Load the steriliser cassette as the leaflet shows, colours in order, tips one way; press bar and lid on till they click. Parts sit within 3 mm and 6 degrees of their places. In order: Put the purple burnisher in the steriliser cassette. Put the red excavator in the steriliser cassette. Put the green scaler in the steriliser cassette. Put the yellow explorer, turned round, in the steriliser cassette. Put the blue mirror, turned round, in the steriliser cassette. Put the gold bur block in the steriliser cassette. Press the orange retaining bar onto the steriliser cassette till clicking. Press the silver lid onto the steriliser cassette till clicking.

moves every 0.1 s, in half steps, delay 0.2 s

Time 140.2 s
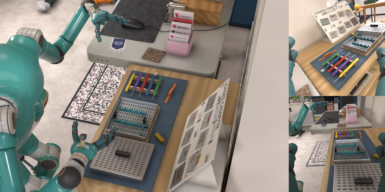C543 R457779520524507597597501475126t500425646i512574647m488574647e391829465 L465781675556507417420532449126t500575645i512426647m488426647e389826689

hold
R500494500e493488491 L500494500
R500478500e486466477 L500478500e491476507
R498462499501500498500e482444471 L498460499501500498500e484458513
R498448499e484434471 L498448499e486448513
R500446500e491434476 L500446500e491446511
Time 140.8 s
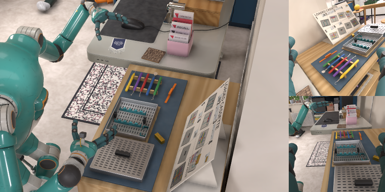C543 R457777520524507597597501475126t500425646i512574647m488574647e389825462 L465779675556507417420532449126t500575645i512426647m488426647e388824689

R500452500498500499500e491440485 L499452502498500499500e493450506
R500458500e491444492 L499456502e490452502
R500460500e487446494 L500460500500500500500e488452502
R500468500e483448495 L501468498e487452501
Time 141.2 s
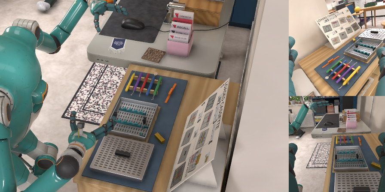C543 R457765520524507597597499476126t500425646i512574647m488574647e387811457 L465766675556506417420533449126t500575645i512426647m488426647e386813692

R502484501501500503500e480458500 L503484499501500503500e482460497
R503500499e485478500 L502500501e486480498
hold
R500502500
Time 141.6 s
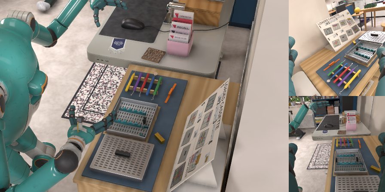C543 R457759520524507597597500476126t500425646i512574647m488574647e384800456 L465760675555507417420533449126t500575645i512426647m488426647e383803692

L500494500500500500500
hold
B500501497
B500505486
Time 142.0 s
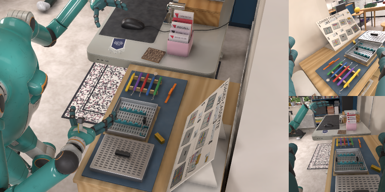C543 R458760520524507597597501476126t500425646i512574647m488574647e383800456 L465761675555507417420532449126t500575645i512426647m488426647e382802692

B500510469
B500515452
B500519441
B500521436
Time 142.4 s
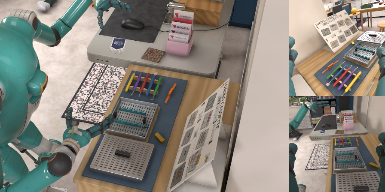C543 R454760516530507595595501470126t500425646i512574647m488574647e378800457 L471761671550508414417532454126t500575645i512426647m488426647e388802693

B500520439
B501517448
B501512462
B500506480
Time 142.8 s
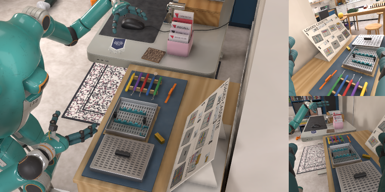C543 R442760509547507588588500453126t500425646i512574647m488574647e357800464 L487761658533507406410532471126t500575645i512426647m488426647e409802694

hold
hold
hold
hold
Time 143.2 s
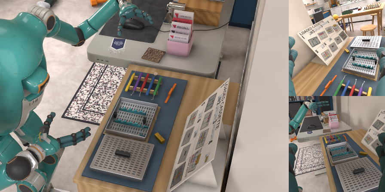C543 R439760507552507585585501448126t500425646i512574647m488574647e349800468 L492761653528507404408532476126t500575645i512426647m488426647e418802693

hold
hold
Lt500499500i500501500m500501500
L502508494502498510500t500491500i500509500m500509500
L504518491504496521500t500488500i500512500m500512500
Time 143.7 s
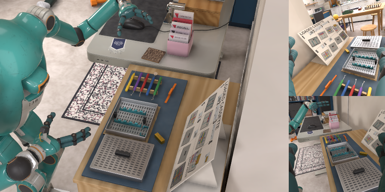C543 R439760507552507585586501448126t500425646i512574647m488574647e349800468 L492761653529507404409532475126t500575645i512426647m488426647e418802693

L504526485506494531500t500489500i500511500m500511500
L506530481508490538500t500491500i500511500m500511500
L509536480507488544500t500493500i500511500m500511500
L508538482508488547500t500494500i500511500m500511500
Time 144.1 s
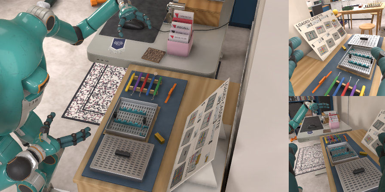C543 R439760507552507585585501448126t500425646i512574647m488574647e349800468 L492764652529512405406523474113t500566646i512436647m488436647e416801695

L508538482508486547500t500494500i500511500m500511500
L506538481508484547500t500494500i500511500m500511500
L505538483508482547500t500493500i500511500m500511500
L506536485509480545500t500492500i500511500m500511500
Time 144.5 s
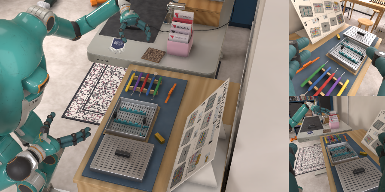C543 R439760507552507585585501448126t500425646i512574647m488574647e349800468 L494772647531528409406493466092t500557646i512448647m488448647e414797700

L506536487509478545500t500491500i500512500m500512500
L505536489507476544500t500491500i500512500m500512500e504478515
L504534491508474543500t500491500i500512500m500512500e505480513
L503532493509474541500t500491500i500513500m500513500
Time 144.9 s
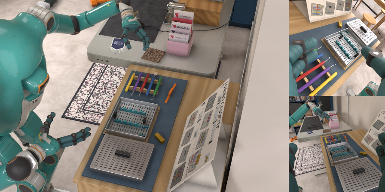C543 R439760507552507585585501448126t500425646i512574647m488574647e349800468 L495782644530547417422461450069t500548646i512462647m488462647e413791705

L502532494509472541500t500489500i500513500m500513500
L502532494509470541500t500488500i500513500m500513500
L502530496509468539500t500487500i500506500m500506500
L501528498510466537500t500487499i500505499m500505499
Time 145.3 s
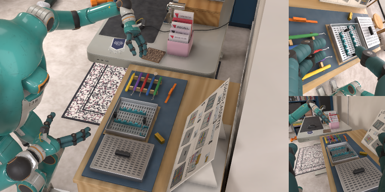C543 R439760507552507585585501448126t500425646i512574647m488574647e349800468 L496789642529561426449444434044t500537646i512476647m488476647e415786708

L500526500511466535500t500486499
L500526500509464534500t500494498i500507498m500507498e521478502
L500524500510462533500t500497500i500501500m500501500
L499522502511462531500t500496499i500502499m500502499
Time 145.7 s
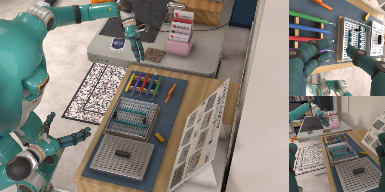C543 R439760507552507585585500448126t500425646i512574647m488574647e349800468 L496796642527574438484440421021t500522646i512484646m488484646e418780710

L498520504511462531500t500489497i500506498m500506498
L498520506512460529500t500499500i500500501m500500501
L498518506512458527500t500496498i500504499m500504499
L498516506511456524500t500504502i500496502m500496502
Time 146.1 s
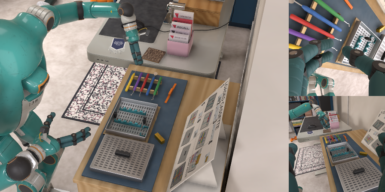C543 R439760507552507585585500448126t500425646i512574647m488574647e349800468 L496801643524584452521447418011t500515644i512487645m488487645e422775711

L497514507512456523500e522486494
L497514507513456521500
L497510507514456519500
L496510509514454519500i500499500m500499500
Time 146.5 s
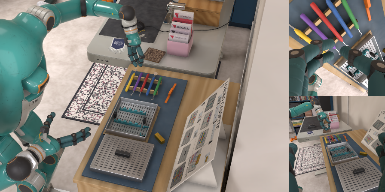C543 R439759507552507585585500448126t500425646i512574647m488574647e349800468 L495805645521592467555462426010t500515645i512487646m488487646e427770710

L495508511514454517500
L495506511515454515500
L496504509514458513500
L497504507511464509500e522502485
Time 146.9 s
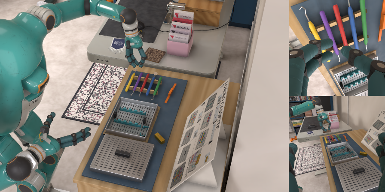C543 R439760507552507585585501448126t500425646i512574647m488574647e349800468 L494807647517597482579476443013t500516645i512486647m488486647e433767709

L498502506508474508500
L498502504505482504500
L499500502504492502500
L500500500502498501500
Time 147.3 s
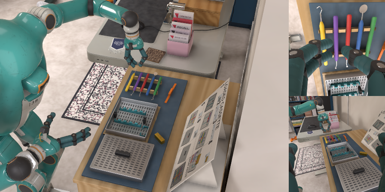C543 R439760507552507585585501448126t500425646i512574647m488574647e349800468 L493808649511599496594488469013t500516645i512486647m488486647e437766706

hold
L500500500
L501504498499500502500
L502524490501500509500e515494491
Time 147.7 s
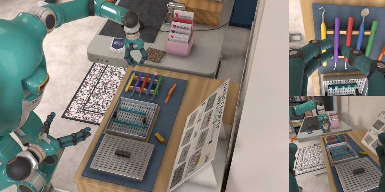C543 R439760507552507585585500448126t500425646i512574647m488574647e349800468 L493808650511599498596489472013t500516645i512486647m488486647e438766705

L505548483504500517500e529500478
L509562478507500520500
L509566478504498521500
L504554485503498514500
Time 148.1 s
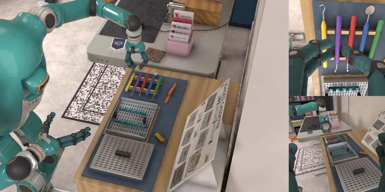C543 R439759507552507585585500448126t500425646i512574647m488574647e349800468 L493812648506600499596494472013t500516645i512486647m488486647e441766703

L501540492501500507500
L501532498
L500530500
L500518500
